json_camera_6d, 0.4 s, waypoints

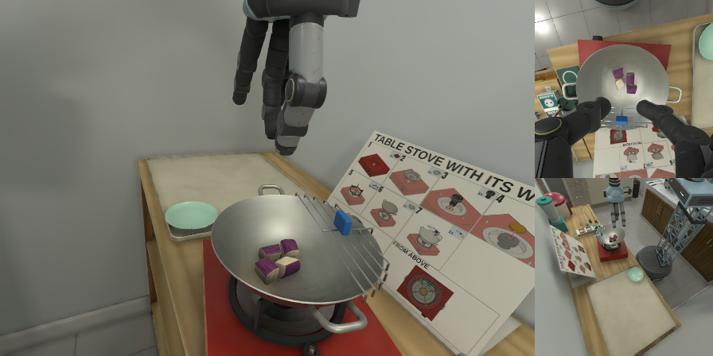R 15 -61 322, -11 91 40, -24 -42 88, 32, tips 0 -29 176, 30 124 157, 0 27 178, -30 125 157. Base. Camera 415, 12 -91 -41
{"arm": {"position": [0.015, -0.061, 0.322], "rotation": [-0.965, -0.006, -0.262, -0.235, -0.418, 0.878], "gripper": 0.032, "thumb": [0.000, -0.029, 0.176], "index": [0.030, 0.124, 0.157], "middle": [0.000, 0.027, 0.178], "ring": [-0.030, 0.125, 0.157]}, "base": [0.000, 0.000, 0.000]}

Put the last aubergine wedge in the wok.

{"done": true}
